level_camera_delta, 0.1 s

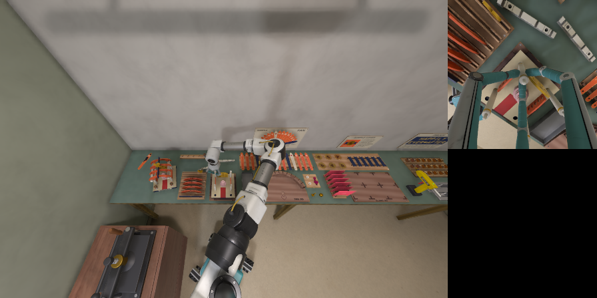R -68 1034 539, 0 99 13, 97 -4 26, 10, tips 0 -11 199, 12 6 199, -9 5 199. Base. Head -59 53. Camera 1149, 0 80 60, 100 0 0

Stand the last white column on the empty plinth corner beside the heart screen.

R500502500500500500490t501515494i482488492m517489492 B500500500 E501500
